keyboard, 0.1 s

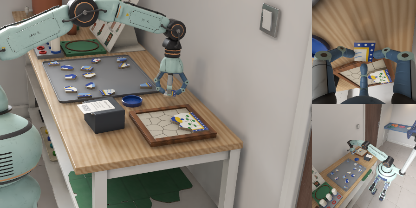R 85 763 1730, -1 99 -15, 81 -8 -59, 39, tips 0 -32 133, 26 17 133, -17 10 129. Base. Camera 813, 2 42 91, 100 -4 0

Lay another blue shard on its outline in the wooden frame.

> d13 f1 s22 q5 x15
